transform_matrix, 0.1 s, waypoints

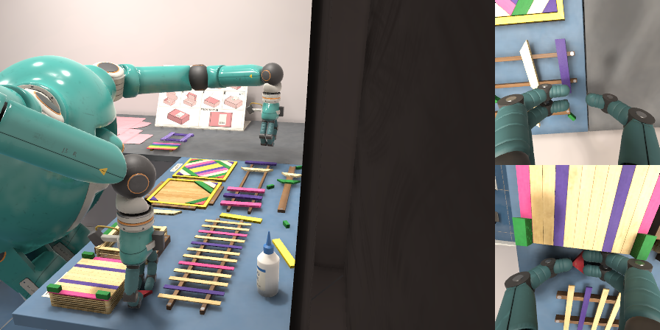R 332 -442 800, -4 1 -100, 2 100 0, 13, tips 0 -15 130, 12 15 131, -12 15 131. L 606 253 873, -1 1 -100, 32 95 1, 21, tips 0 20 130, 12 -18 131, -12 -18 130. Base. Camera 522 -1040 1272, 1 94 -34, 100 -1 0
right matrix: -0.999 0.020 -0.040 0.332 0.020 1.000 0.005 -0.442 0.040 0.005 -0.999 0.800; gripper: 0.013; thumb: 0.000 -0.015 0.130; index: 0.012 0.015 0.131; middle: -0.012 0.015 0.131
left matrix: -0.946 0.325 -0.006 0.606 0.325 0.946 0.008 0.253 0.008 0.005 -1.000 0.873; gripper: 0.021; thumb: 0.000 0.020 0.130; index: 0.012 -0.018 0.131; middle: -0.012 -0.018 0.130
base: 0.000 0.000 0.000

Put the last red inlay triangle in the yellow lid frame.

right matrix: -0.999 0.018 -0.041 0.332 0.017 1.000 0.003 -0.442 0.041 0.003 -0.999 0.800; gripper: 0.012; thumb: 0.000 -0.016 0.129; index: 0.012 0.013 0.130; middle: -0.012 0.013 0.129
left gripper: 0.020
